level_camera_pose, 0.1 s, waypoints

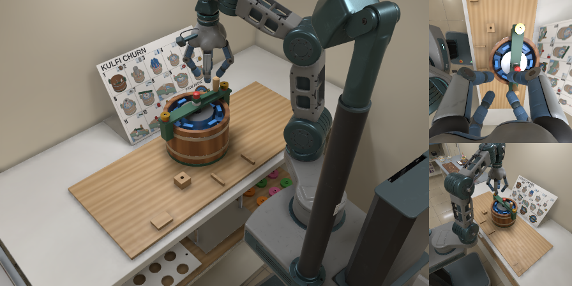R -16 696 1070, 0 100 0, 5 0 100, 44, tips 0 -31 157, 31 0 157, 0 31 157, -31 0 157. Base. Camera 1039, 0 68 74, 100 0 0
R496674517500600500505500600044t500500500i500500500m500500500r500500500 B500500500

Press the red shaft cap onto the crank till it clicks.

done
